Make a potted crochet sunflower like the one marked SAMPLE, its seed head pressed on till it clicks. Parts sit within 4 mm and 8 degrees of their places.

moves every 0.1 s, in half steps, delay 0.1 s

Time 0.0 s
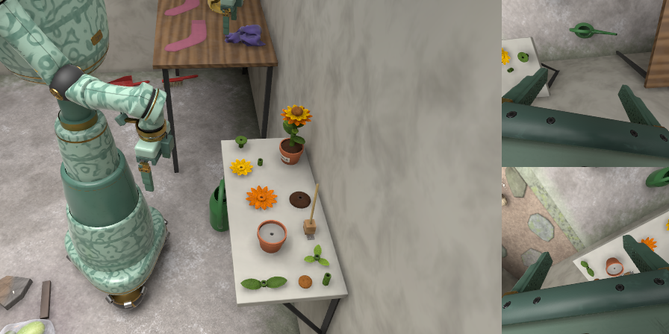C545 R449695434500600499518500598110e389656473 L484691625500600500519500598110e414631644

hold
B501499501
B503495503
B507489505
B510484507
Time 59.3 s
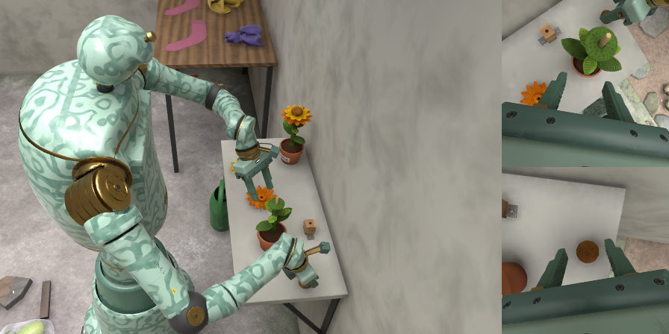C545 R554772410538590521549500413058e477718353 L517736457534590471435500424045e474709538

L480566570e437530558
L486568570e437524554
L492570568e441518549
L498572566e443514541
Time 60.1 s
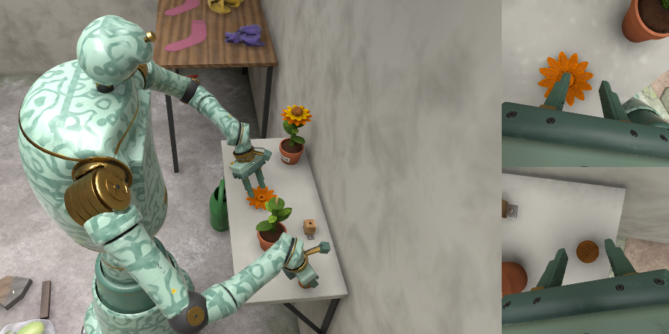C545 R554772410538590521549500413058e477718353 L517768485533590472435500424046e451717556

L530536519
L518516506
hold
L500498500
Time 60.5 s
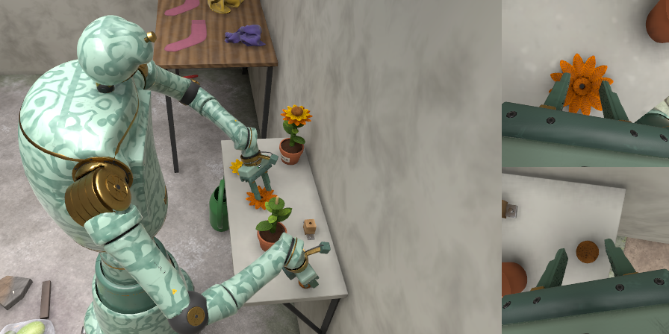C545 R554772410538590521549500413058e477718353 L521773488533590472435500424046e452717554

hold
L500500500500500500492
L500508500
L498516500
L498518502
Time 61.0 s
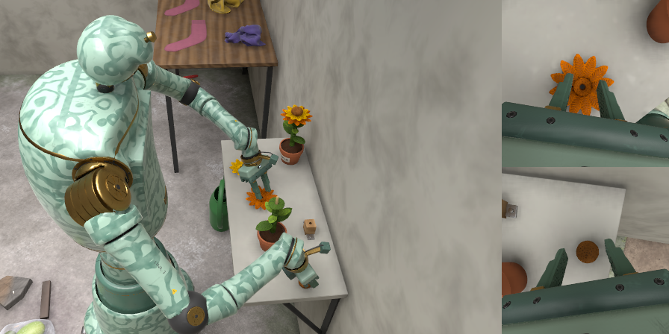C545 R554772410538590521549500413058e477718353 L522774488533590472435500424038e452717554

L500518502
L500514500
L498508500
hold
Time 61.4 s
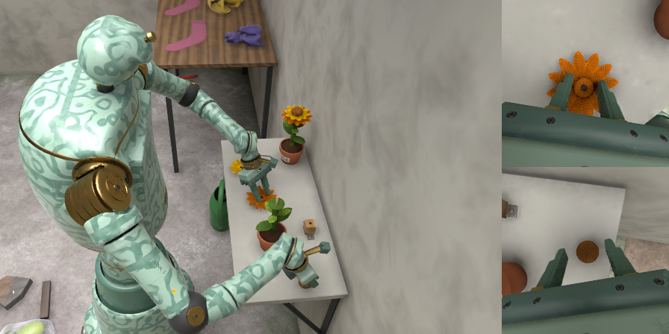C545 R554772410538590521549500413058e477718353 L522778488533590472435500424038e451719553

hold
L500500500500500500484
hold
hold
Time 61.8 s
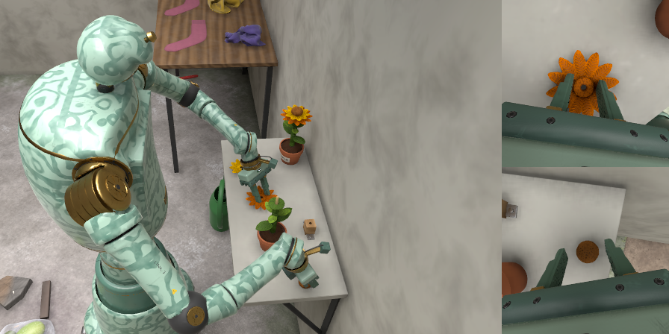C545 R554772410538590521549500413058e477718353 L521778488533590472435500424028e451719553

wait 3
L500494500
L498478500
L496458496
L490436482500502500500
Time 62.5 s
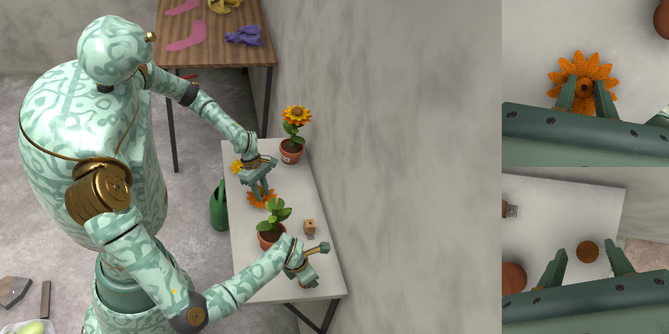C545 R554772410538590521549500413058e477718353 L521775488533590472435500424028e452717555

L485418466
L479414453e526488493
L475412445
L475414441
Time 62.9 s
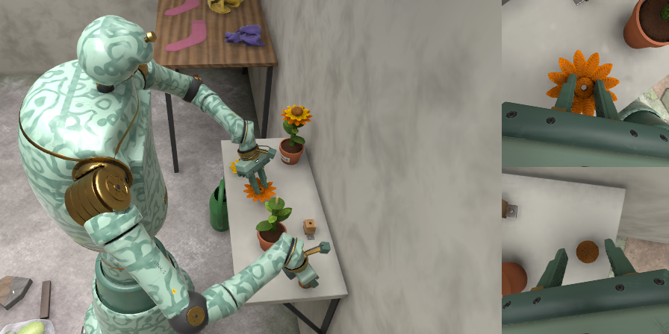C545 R554772410538590521549500413058e477718353 L518757480533590471435500424028e457714554

L475414439500502500500
L478416437
L480418435500502502500
L482418432
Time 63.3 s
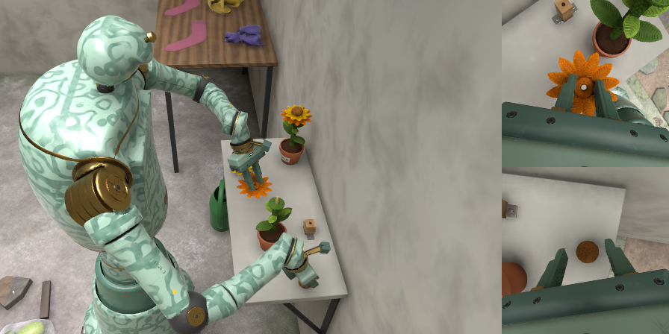C545 R554772410538590521549500413058e477718353 L513739467534590471434501425028e469708546

L486420430500502502500
L494426426
L504432426498502500500e554454429
L512452438e536470439
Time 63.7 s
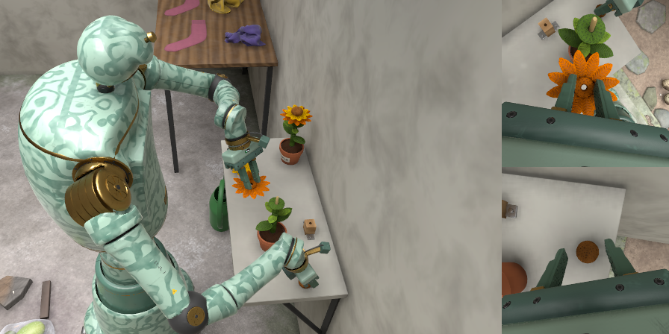C545 R554772410538590521549500413058e477718353 L511722451533590471433500426028e483697532

L517474454e521482455
L513488476e511492474
hold
hold
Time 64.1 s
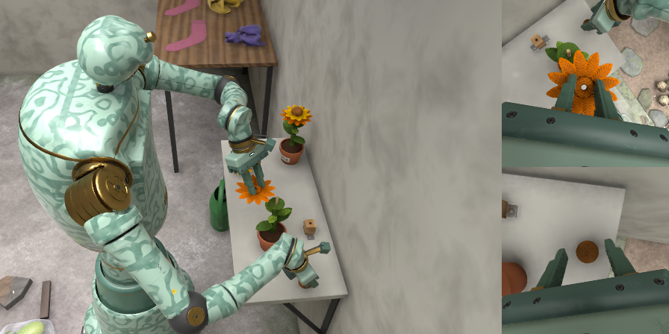C545 R554772410538590521549500413058e477718353 L513717443532590471433500426028e486694526

hold
L516500498
L534502495
L548502493
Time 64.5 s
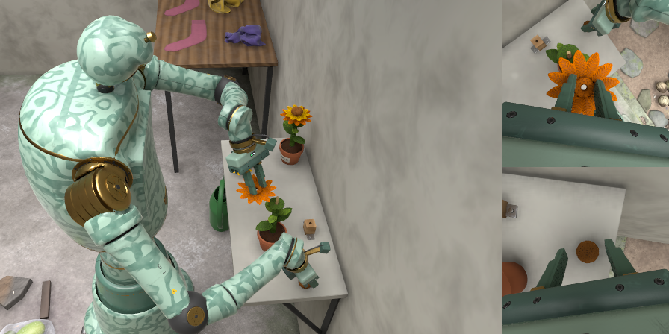C545 R554772410538590521549500413058e477718353 L515717443533590470433500426028e486694526

L558502493
L554502493
L540502497
L520504498
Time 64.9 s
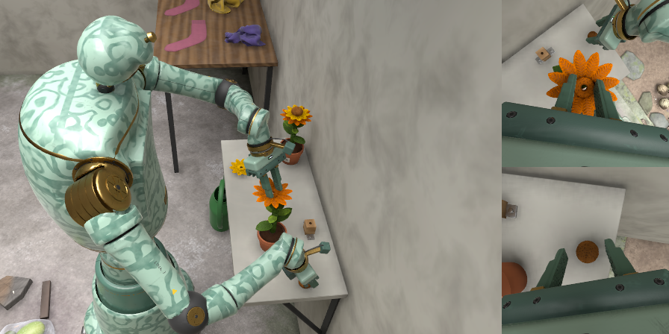C545 R554772409538590521549500413058e477718353 L527718441532590470433500426028e487694521

L506508500
L498510500
L498514500
L498520500
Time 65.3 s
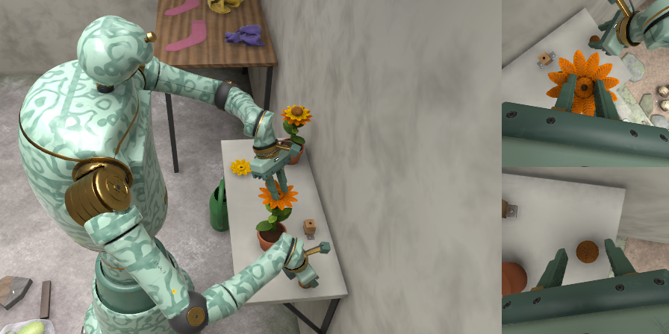C545 R554772410538590521549500413058e477718353 L529720441533590470433500426028e487696521

L498522502e490520498
L498522502e490520498
L500522500e492516498
L500516500
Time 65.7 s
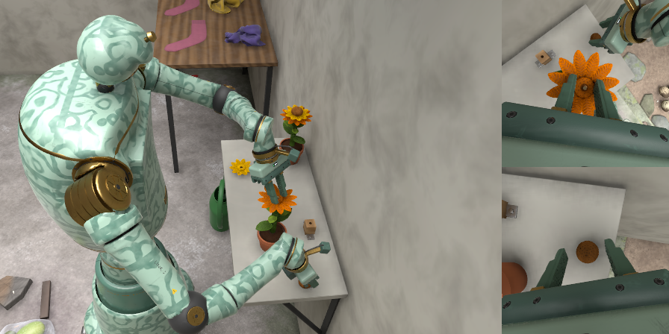C545 R554772410538590521549500413058e477718353 L529725441532590470433500426028e485700521

L498508500500500500510
hold
hold
hold
